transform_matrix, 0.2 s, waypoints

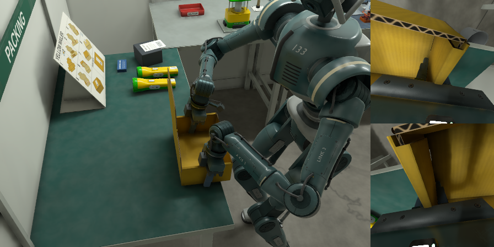R 408 -95 819, 21 -7 -97, 0 100 -7, 19. L 407 168 819, 21 7 -97, 2 100 8, 21. Base. Camera 603 864 1737, -13 -73 -67, -98 18 -1
right matrix: -0.977 0.002 0.211 0.408 -0.013 0.997 -0.071 -0.095 -0.211 -0.072 -0.975 0.819; gripper: 0.019
left matrix: -0.977 0.021 0.212 0.407 0.038 0.997 0.073 0.168 -0.210 0.080 -0.975 0.819; gripper: 0.021
base: 0.000 0.000 0.000

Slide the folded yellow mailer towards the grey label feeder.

right matrix: -0.975 0.025 0.220 0.407 0.016 0.999 -0.040 -0.098 -0.221 -0.035 -0.975 0.807; gripper: 0.011
left matrix: -0.976 0.012 0.217 0.410 0.030 0.997 0.077 0.167 -0.216 0.081 -0.973 0.823; gripper: 0.043
